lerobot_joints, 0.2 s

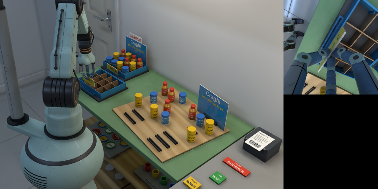R joints -27 37 101 -3 39 49, 457 234 115, 0 0 -100, 94 -34 0, 0, tips 0 -9 147, 7 4 146, -6 4 146. Torso joints 323. Base. Camera -823 -794 1064, 73 40 -55, 48 -88 0
{"j1.pos": -27.0, "j2.pos": 36.8, "j3.pos": 101.1, "j4.pos": -2.7, "j5.pos": 38.6, "j6.pos": 48.8, "grip.pos": 0, "thumb_x.pos": 0.0, "thumb_y.pos": -9.2, "thumb_z.pos": 147.3, "index_x.pos": 6.6, "index_y.pos": 4.3, "index_z.pos": 146.1, "middle_x.pos": -5.8, "middle_y.pos": 4.4, "middle_z.pos": 146.2, "t1.pos": 322.6, "forward.pos": 0.0, "left.pos": 0.0, "turn_left.pos": 0.0}

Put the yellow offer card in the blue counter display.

{"j1.pos": -27.9, "j2.pos": 39.2, "j3.pos": 100.3, "j4.pos": -2.6, "j5.pos": 36.7, "j6.pos": 49.5, "grip.pos": 0, "thumb_x.pos": 0.0, "thumb_y.pos": 4.1, "thumb_z.pos": 139.7, "index_x.pos": -1.4, "index_y.pos": -6.7, "index_z.pos": 139.1, "middle_x.pos": 2.2, "middle_y.pos": -6.6, "middle_z.pos": 139.2, "t1.pos": 322.6, "forward.pos": 0.0, "left.pos": -0.1, "turn_left.pos": 0.0}
